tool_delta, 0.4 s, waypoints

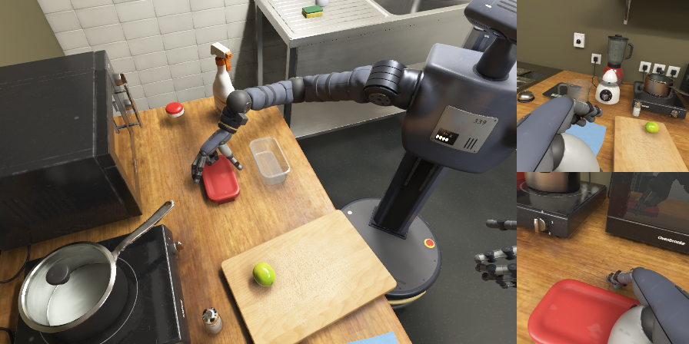R -131 755 618, 15 87 -46, -95 0 -31, 96, tips 7 -22 118, 22 116 120, 4 116 124, -10 43 56, -22 42 50. L 398 523 269, -68 66 34, 61 24 75, 96, tips 15 12 123, 21 -106 124, 4 -106 125, -13 -107 122, -28 -104 102. Camera 782, -1 77 64, 100 1 0

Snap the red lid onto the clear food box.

R498500505500500500500t500500500i500501500m500499500r500499500l501499501 L500500500
